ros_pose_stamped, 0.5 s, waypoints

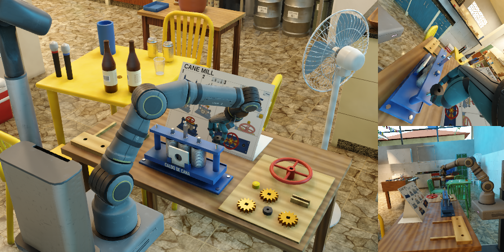R 442 -138 178, 2 2 -100, 18 98 2, 15, tips 12 21 104, 13 58 105, 5 38 53. Base. Camera -652 -720 985, 72 46 -52, 53 -85 0
pose: {position: {x: 0.4417, y: -0.1384, z: 0.1783}, orientation: {x: 0.093, y: 0.996, z: 0.010, w: 0.008}}
gripper: {position: 0.0145}
thumb: {thumb_x: 0.0121, thumb_y: 0.0208, thumb_z: 0.1041}
index: {index_x: 0.0130, index_y: 0.0581, index_z: 0.1052}
middle: {middle_x: 0.0050, middle_y: 0.0377, middle_z: 0.0532}
base: {forward: 0.0000, left: 0.0000, turn_left: 0.000}

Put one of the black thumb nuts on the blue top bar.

pose: {position: {x: 0.4404, y: -0.1377, z: 0.1755}, orientation: {x: 0.093, y: 0.996, z: 0.008, w: 0.008}}
gripper: {position: 0.0004}
thumb: {thumb_x: 0.0137, thumb_y: 0.0308, thumb_z: 0.1016}
index: {index_x: 0.0140, index_y: 0.0478, index_z: 0.1022}
middle: {middle_x: 0.0050, middle_y: 0.0378, middle_z: 0.0532}
base: {forward: 0.0000, left: -0.0001, turn_left: 0.000}
